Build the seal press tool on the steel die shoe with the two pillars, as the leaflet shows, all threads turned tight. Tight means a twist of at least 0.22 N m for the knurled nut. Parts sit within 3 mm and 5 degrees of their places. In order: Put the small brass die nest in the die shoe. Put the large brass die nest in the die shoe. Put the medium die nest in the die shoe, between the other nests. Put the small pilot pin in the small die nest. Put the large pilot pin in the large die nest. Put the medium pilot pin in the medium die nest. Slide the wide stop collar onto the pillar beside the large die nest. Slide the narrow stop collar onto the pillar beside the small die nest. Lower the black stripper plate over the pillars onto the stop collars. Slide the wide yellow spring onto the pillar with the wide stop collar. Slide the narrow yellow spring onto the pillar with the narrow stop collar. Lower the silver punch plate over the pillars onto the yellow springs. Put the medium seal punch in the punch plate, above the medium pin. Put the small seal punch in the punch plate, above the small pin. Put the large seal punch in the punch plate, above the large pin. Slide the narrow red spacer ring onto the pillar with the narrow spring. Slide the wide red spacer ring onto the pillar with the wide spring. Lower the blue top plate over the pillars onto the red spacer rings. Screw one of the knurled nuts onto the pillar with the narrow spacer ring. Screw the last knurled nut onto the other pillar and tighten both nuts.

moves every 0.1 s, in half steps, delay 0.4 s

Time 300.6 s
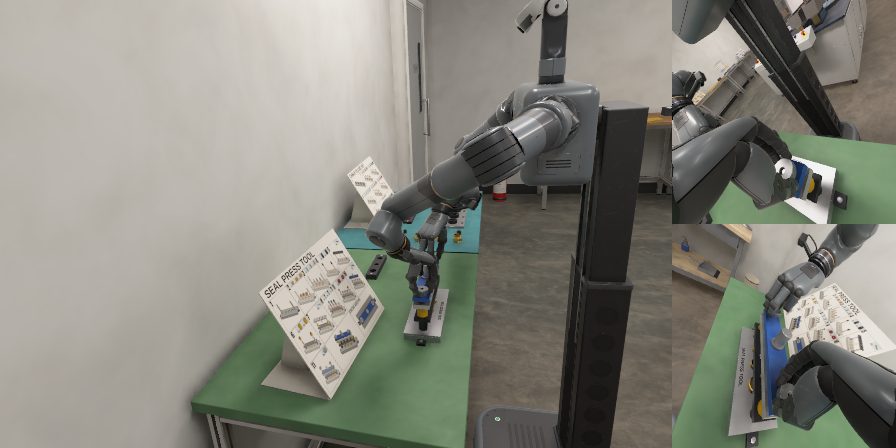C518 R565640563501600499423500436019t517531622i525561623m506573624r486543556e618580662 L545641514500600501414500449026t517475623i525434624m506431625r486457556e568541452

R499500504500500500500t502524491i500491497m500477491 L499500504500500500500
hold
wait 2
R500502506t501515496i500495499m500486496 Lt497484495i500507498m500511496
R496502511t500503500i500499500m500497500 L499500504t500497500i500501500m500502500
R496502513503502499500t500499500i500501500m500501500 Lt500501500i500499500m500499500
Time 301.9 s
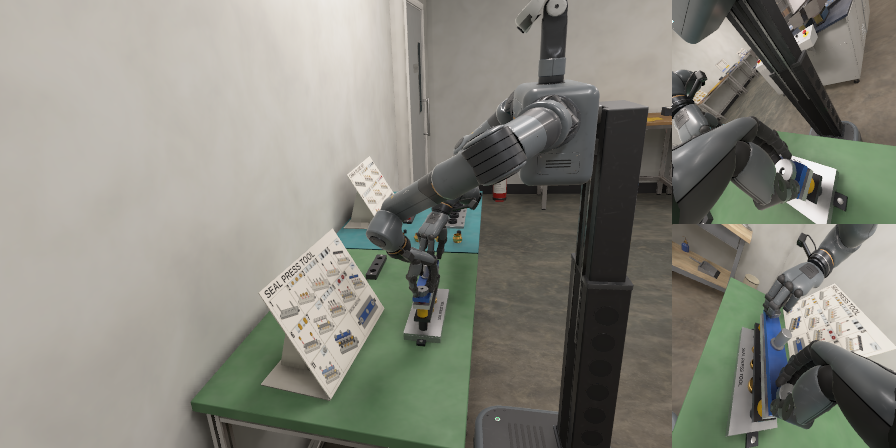C518 R565640563501600499423501436023t517529623i525563624m506575625r486543556e618580662 L545641514500600501414501449030t517477623i525432625m506428626r486457556e568541452

Rt500495500i501510500m500501500r500499506 Lr500501506
Ri500501501m500496500r500500504 Lr500501505
Ri500497501m500495500r500500503 Lm500501500
Rm500495500 Lr500501502
hold
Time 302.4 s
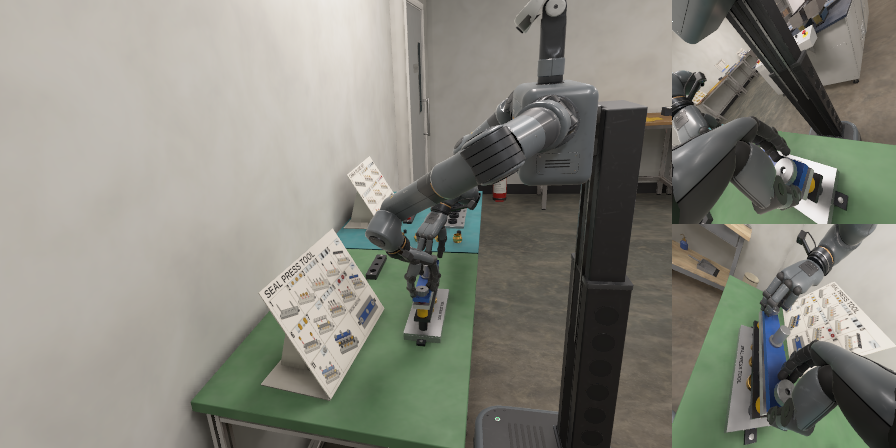C518 R564641565501600500423501436048t517517624i527579624m506584625r487540563e618579663 L544641515500600501414500449046t516484623i526423625m506422625r487458562e568541452

hold
hold
R500494500 L500494500500502500500
R500480500 L499480502499504502500
R500462500 L499462504
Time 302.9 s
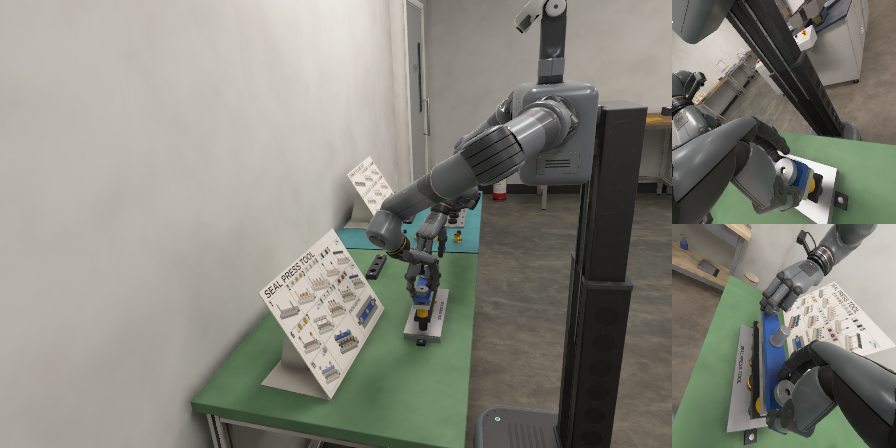C518 R564641565501600500423501436045t517516623i526578625m506578625r487540567e618579663 L545641515500600501414501449046t516485623i526422625m506423624r487460567e568541452

R502446501 L499446504
R502432501 L499432502
R500420500 L500422500
R500416500e475458511 L500416500
R500422500 L502422501
